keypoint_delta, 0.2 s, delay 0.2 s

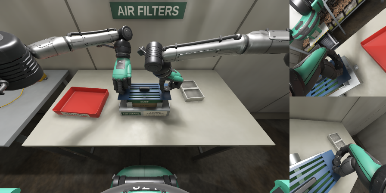R 107 332 333, 0 100 1, 85 -1 52, 28, tips 14 25 124, 23 68 125, 6 68 124, -10 40 66, -21 39 59. L -110 331 334, -1 100 -1, 7 1 100, 24, tips 16 -28 124, 23 -66 124, 6 -67 124, -10 -40 64, -21 -39 58. Base. Head 0 41. Camera 1274, 0 76 65, 100 0 0

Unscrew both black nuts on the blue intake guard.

R501500502526499499474500496t508550473i497474490m499476489r500500496l501501497 L501500498486499481512500521t505454475i497523491m499523489r500500496l501500496 B500500500
